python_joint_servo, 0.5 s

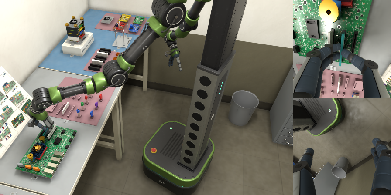R joints 35 19 31 -4 -109 -6, 292 -380 679, -25 19 -95, 83 -46 -31, 126, tips 0 -75 146, 12 74 147, -12 74 147. L joints 57 37 52 21 -65 138, 447 730 916, -12 -5 -99, 93 33 -13, 0, tips 0 6 142, 12 -9 145, -12 -9 146. Torso joints 715. Base. Camera -439 1191 2000, 38 -61 -70, -83 -55 2
right.servo_j([0.612, 0.337, 0.548, -0.064, -1.899, -0.097])
right.gripper.move(0.126)
right.move_thumb(0.000, -0.075, 0.146)
right.move_index(0.012, 0.074, 0.147)
right.move_middle(-0.012, 0.074, 0.147)
left.servo_j([0.989, 0.652, 0.915, 0.371, -1.132, 2.411])
left.gripper.move(0.000)
left.move_thumb(0.000, 0.006, 0.142)
left.move_index(0.012, -0.009, 0.145)
left.move_middle(-0.012, -0.009, 0.146)
torso.move(0.715)
base.move(0.000, 0.000, 0.000)

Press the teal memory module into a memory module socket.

right.servo_j([0.614, 0.331, 0.562, -0.065, -1.907, -0.100])
left.servo_j([0.991, 0.631, 0.980, 0.366, -1.178, 2.429])
left.gripper.move(0.002)
left.move_thumb(0.000, 0.009, 0.143)
left.move_index(0.012, -0.011, 0.146)
left.move_middle(-0.012, -0.011, 0.146)
